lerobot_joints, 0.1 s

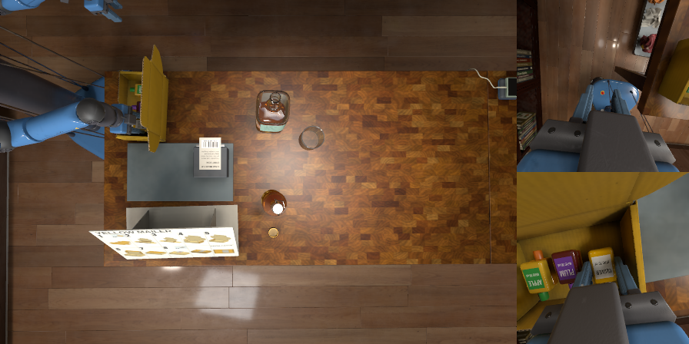R joints -13 -11 118 -4 -90 15, 419 -152 44, 30 -1 -95, -3 -100 0, 43. L joints 1 -15 136 1 -110 -1, 359 219 122, 20 -1 -98, 0 -100 1, 35. Torso joints 802. Base. Camera 845 -337 1175, 1 2 -100, 100 2 1
{"right_j1.pos": -13.4, "right_j2.pos": -11.3, "right_j3.pos": 117.7, "right_j4.pos": -4.4, "right_j5.pos": -89.7, "right_j6.pos": 14.6, "right_grip.pos": 46, "left_j1.pos": 1.2, "left_j2.pos": -14.6, "left_j3.pos": 136.3, "left_j4.pos": 0.6, "left_j5.pos": -110.0, "left_j6.pos": -1.0, "left_grip.pos": 37, "t1.pos": 802.0, "forward.pos": 0.0, "left.pos": 0.0, "turn_left.pos": 0.0}

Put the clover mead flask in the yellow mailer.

{"right_j1.pos": -13.5, "right_j2.pos": -11.3, "right_j3.pos": 117.6, "right_j4.pos": -4.4, "right_j5.pos": -89.6, "right_j6.pos": 14.6, "right_grip.pos": 59, "left_j1.pos": 1.2, "left_j2.pos": -14.6, "left_j3.pos": 136.3, "left_j4.pos": 0.6, "left_j5.pos": -110.0, "left_j6.pos": -1.0, "left_grip.pos": 37, "t1.pos": 801.9, "forward.pos": -0.1, "left.pos": 0.1, "turn_left.pos": 0.0}
